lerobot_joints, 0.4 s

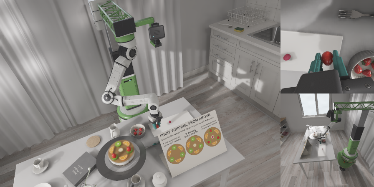R joints 68 50 -122 124 41 -91 53, 670 32 76, 0 0 -100, 26 -97 -1, 27. Torso joints 558. Base. Camera 1663 -257 1199, -78 17 -60, 32 93 -16
{"j1.pos": 67.6, "j2.pos": 50.2, "j3.pos": -122.4, "j4.pos": 123.6, "j5.pos": 40.7, "j6.pos": -90.5, "j7.pos": 52.6, "grip.pos": 29, "t1.pos": 558.0, "forward.pos": 0.0, "left.pos": 0.0, "turn_left.pos": 0.0}

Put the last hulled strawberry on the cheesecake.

{"j1.pos": 73.6, "j2.pos": 57.2, "j3.pos": -118.5, "j4.pos": 126.2, "j5.pos": 47.9, "j6.pos": -89.6, "j7.pos": 46.2, "grip.pos": 28, "t1.pos": 557.6, "forward.pos": -0.1, "left.pos": -0.1, "turn_left.pos": 0.0}
